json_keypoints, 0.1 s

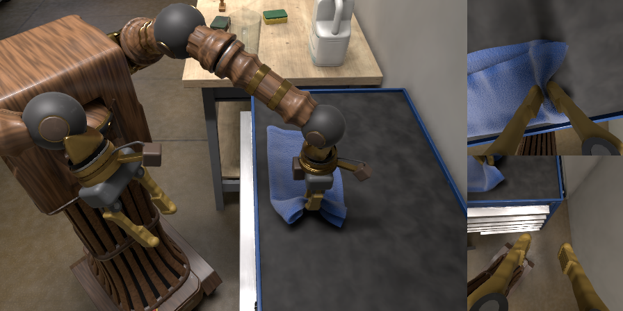R 502 -37 1147, 44 21 -87, 45 -89 1, 45. L 600 259 1007, 4 3 -100, 70 -72 0, 7. Camera 804 -142 1613, -50 45 -74, 70 72 -3
{"right": {"points": [448.3, -62.4, 1251.4, 487.0, -7.5, 1146.8, 516.1, -65.8, 1147.3]}, "left": {"points": [596.1, 255.3, 1127.0, 610.0, 249.4, 1007.2, 591.0, 269.1, 1007.1]}}

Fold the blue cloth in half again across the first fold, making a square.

{"right": {"points": [447.9, -62.7, 1251.4, 486.7, -7.6, 1146.9, 515.9, -65.8, 1147.3]}, "left": {"points": [578.7, 272.8, 1168.2, 591.1, 268.8, 1048.2, 574.0, 286.5, 1048.4]}}
